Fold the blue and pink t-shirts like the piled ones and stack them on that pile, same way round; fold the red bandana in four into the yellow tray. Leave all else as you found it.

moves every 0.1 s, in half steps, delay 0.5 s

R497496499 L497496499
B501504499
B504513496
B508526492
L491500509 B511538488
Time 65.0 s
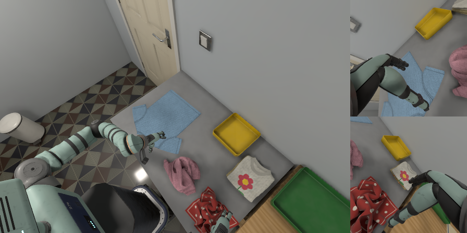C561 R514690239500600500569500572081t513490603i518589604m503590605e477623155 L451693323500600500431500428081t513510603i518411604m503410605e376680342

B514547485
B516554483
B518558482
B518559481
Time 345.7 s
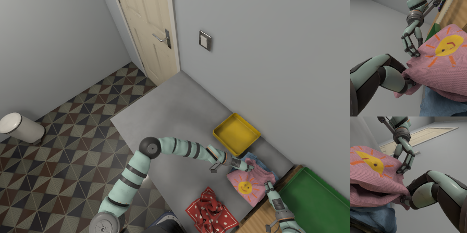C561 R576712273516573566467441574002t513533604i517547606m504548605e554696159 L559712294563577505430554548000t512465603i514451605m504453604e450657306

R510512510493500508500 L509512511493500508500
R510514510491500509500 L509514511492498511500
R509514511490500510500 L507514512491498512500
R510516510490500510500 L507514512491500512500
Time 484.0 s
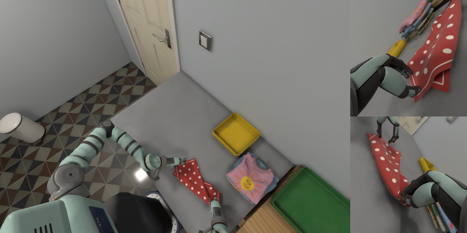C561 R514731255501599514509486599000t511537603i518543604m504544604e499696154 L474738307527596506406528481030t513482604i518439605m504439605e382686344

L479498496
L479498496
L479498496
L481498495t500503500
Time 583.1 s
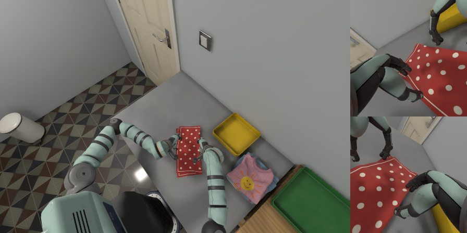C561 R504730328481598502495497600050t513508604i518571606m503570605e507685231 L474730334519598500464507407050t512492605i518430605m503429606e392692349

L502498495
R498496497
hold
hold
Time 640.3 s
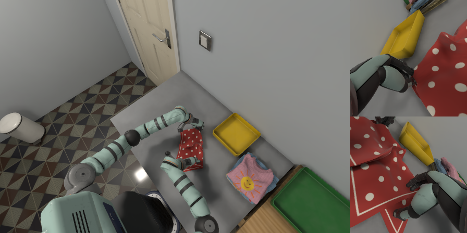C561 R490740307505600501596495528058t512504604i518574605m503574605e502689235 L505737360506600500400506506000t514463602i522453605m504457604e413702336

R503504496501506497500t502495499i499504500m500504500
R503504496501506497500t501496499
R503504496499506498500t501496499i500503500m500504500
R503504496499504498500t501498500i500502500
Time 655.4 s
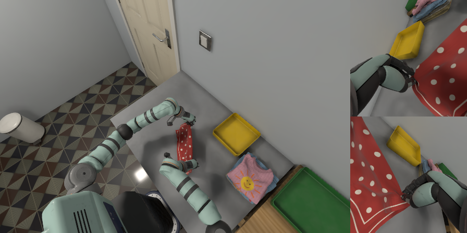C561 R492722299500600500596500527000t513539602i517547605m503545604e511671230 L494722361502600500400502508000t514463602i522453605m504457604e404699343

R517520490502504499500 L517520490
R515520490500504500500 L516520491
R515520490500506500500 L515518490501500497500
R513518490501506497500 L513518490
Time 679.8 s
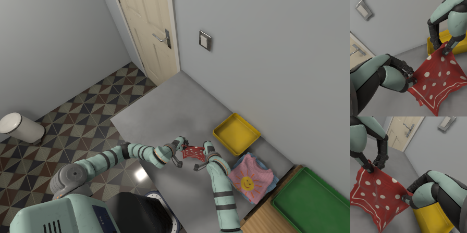C561 R508704317480596518513485598000t513537602i514549605m503545604e514666213 L484705322531595503462515409001t517464602i521450605m504451605e404709321

R502482499501506497500 L505480504
R502484499502506499500 L502484503502504499500
R501490497 L501490502
hold
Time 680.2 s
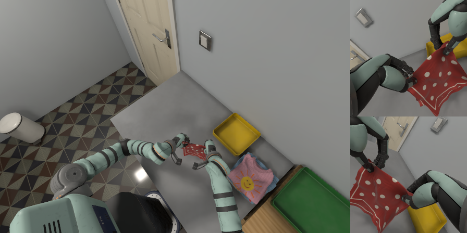C561 R510699317483596520519483597000t513537602i514549605m503545604e515663212 L486699324532595503457517411001t517464602i521450605m504451605e405705325

hold
hold
hold
hold
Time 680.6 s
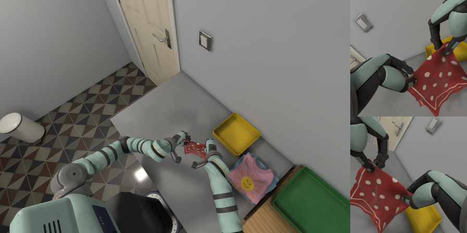C561 R510696317485596522523481596000t513537602i514549605m503545604e516661211 L487697326533594503454519414001t517464602i521450605m504451605e405703327

hold
R502494499501502497500 L502494499502504499500
R506490499503504496500 L506490503504506495500
R508488498505506497500 L510488506504506495500
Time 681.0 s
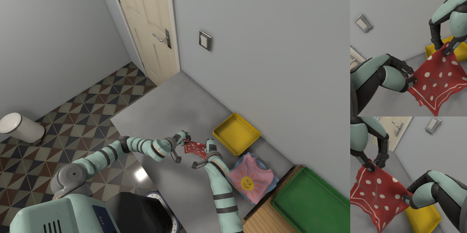C561 R511696317485596523523481596000t513537602i514549605m503545604e516660211 L487696326533594503454519414001t517464602i521450605m504451605e405702327

R508488498507508496500 L512488505507508496500
R511488499506508494500 L515486506507508496500
R513486499508510493500 L516486507506508494500
R513486499508510493500 L518486508508510493500
R516486500508510493500 L521486509508512493500
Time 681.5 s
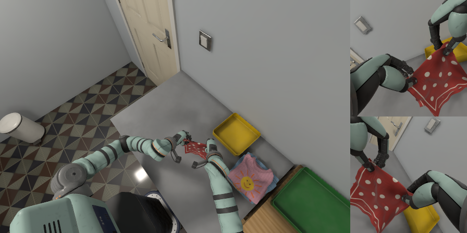C561 R512695317487596524524479595000t513537602i514549605m503545604e516660210 L489695326535593504452522415001t517464602i521450605m504451605e404701329

R519486501508512493500 L523486508508512493500
R521486500510512494500 L525486509510512492500e499476519
R522486499510512494500e502504495 L526486511510512492500
R522488499510514492500 L528486510510514492500
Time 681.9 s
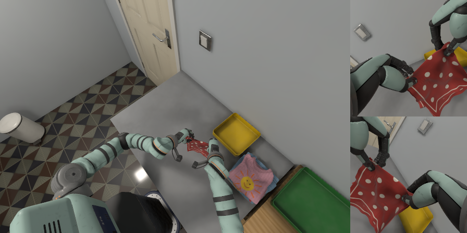C561 R515693317492595529529474592000t513537602i514549605m503545604e517660209 L492694328538592506448526419001t517464602i521450605m504451605e404698332

R523488501510514492500 L529486511510514492500
R524490503510512492500 L532488512510512492500
R526490502510512492500 L533490514510512492500t500479489
R529492502512514493500 L536492515510512492500
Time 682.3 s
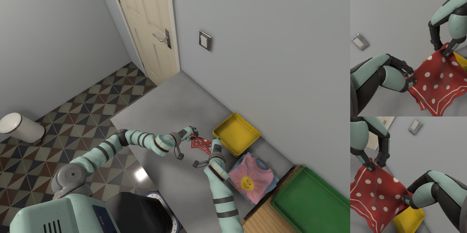C561 R519690318499593536535467588000t513537602i514549605m503545604e517661208 L498691330543590508442534426000t517464602i521450605m504451605e404694335

R529492502513514495500 L536492515512512493500t500478489i495517493
R529492502511512496500 L536490512512512493500
R529492502510510494500 L535490510510512494500
R530492501512512493500 L535490510511512496500t501478489i502518492m500507497
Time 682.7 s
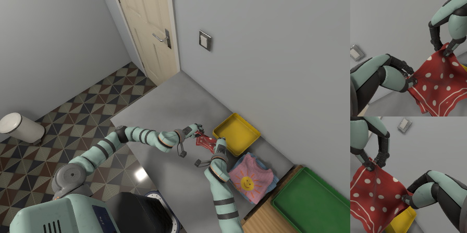C561 R526688319509590542542458580000t513537602i514549605m503545604e517663207 L506688333549587510437543436001t517465603i521451605m504452604e405689338

R530494501511512496500 L535494510511512496500
R529496502509510495500 L535494510510510494500
R527494503510510494500 L534494511509508495500i501519492
R526494502511510496500 L533494509509508495500e521478497
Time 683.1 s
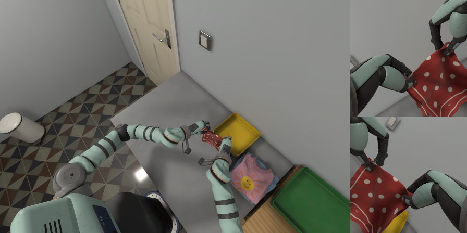C561 R533687320517586549548450572000t513537602i514549605m503545604e516667207 L515687336554583513434551446000t515464603i514451605m504453604e407686338

R524496503510508497500 L530496509507508496500t499477488e519480497
R522496502507508496500 L527496508507508496500
R519496501505506497500 L524494505507508496500
R516496500505506497500 L519496505505506497500
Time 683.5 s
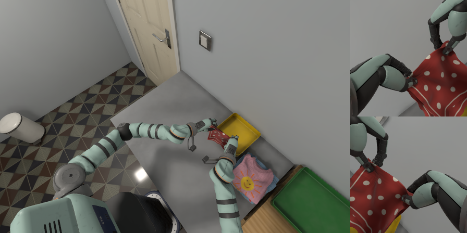C561 R540686321524581554551443564000t513537602i514549605m503545604e515672208 L523686339558580515431558456000t517465603i516451605m503454604e411682337

R509496500
L500496500m501506497
hold
hold
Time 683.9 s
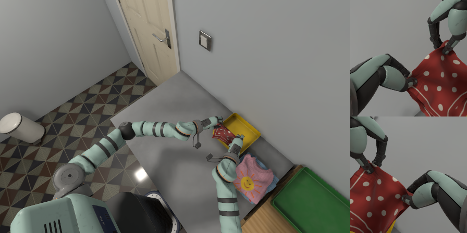C561 R545686322529577557553438557000t513537602i514549605m503545604e514674209 L530686341561578516430561463000t516464603i513451605m503454604e414679337

hold
R498494497
Re505500502 L499496498e505502502
Re508504502 L497494499e507508505
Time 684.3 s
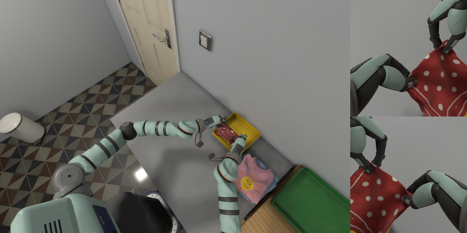C561 R548686322531576558554436555000t513537602i514549605m503545604e513675210 L533686342562577516430563466000t516464603i513451605m503454604e416678336

R499496498e511510503 L497494499e508512510
R499492498e514514504 Le509514511
Re514518504 Le510518513
Re516520505 Le510520515
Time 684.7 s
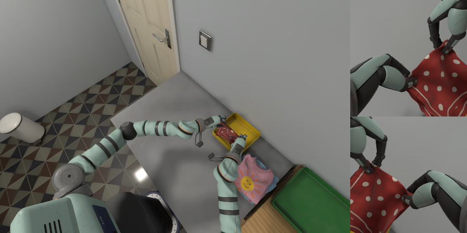C561 R548686322531576558554436555000t513537602i514549605m503545604e513675210 L533686342562577516430563466000t516464603i513451605m504454604e416678336

Re519522505 L496492497e511524517
Re520524507 Le513528516
Re520524507 Le516526516
R496492497e520526507 Le516526516
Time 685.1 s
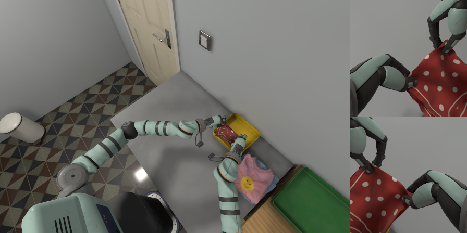C561 R548686322531576558554436555000t513537602i514549605m503545604e517678210 L533686342562577516430563466000t516464603i514451605m504454604e417682339

R496492497502500499500e519528510 Le516528516
Re519528510 Le518528515
Re518528513 Le519528514
R498496497e518528513 Le519528514
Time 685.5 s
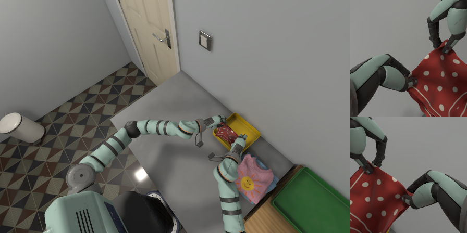C561 R548685322531576558554436555000t513537602i514549605m503545604e521683211 L533686342562577516430563466000t516464603i514451605m504454604e419688343

Re518528513 Le519528514
Re517526514 L496496497e518526513
R499496498e512522514 L497496499e517522511
Re510518513 L497496499e516518507
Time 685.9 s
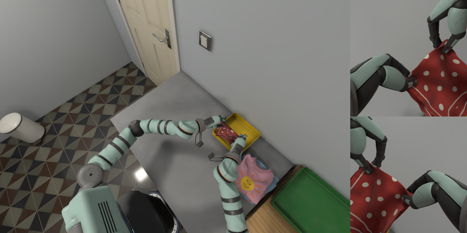C561 R548685322531575558554436554000t513537602i514549605m503545604e525689212 L533686342562577515430563466000t516464603i514451605m504454604e423694347

R496498497e508516510 Le514516504
Re505514509 L497500499e511514503
R499498498 Le507508501
hold
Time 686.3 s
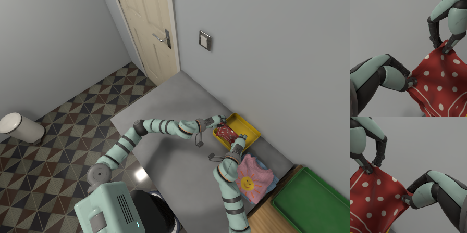C561 R548685322531575558554436554000t513537602i514549605m503545604e528694214 L533686342562577516430563466000t516464603i514451605m504454604e426699349

hold
hold
hold
hold
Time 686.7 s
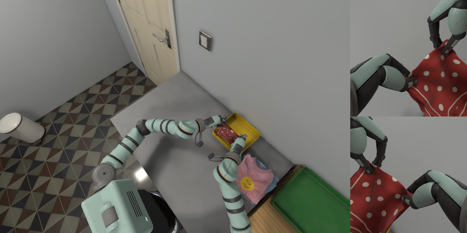C561 R548685322531575558554435554000t513537602i514549605m503545604e531697216 L533686342562577516430563466000t516464603i514451605m504454604e428702351

hold
hold
hold
hold
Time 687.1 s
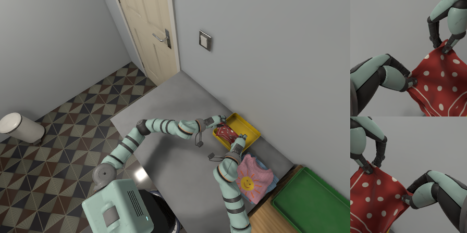C561 R548685322531575558554435554000t513537602i514549605m503545604e531697216 L533686342562577516430563466000t516464603i514451605m504454604e428702351

hold
hold
hold
hold
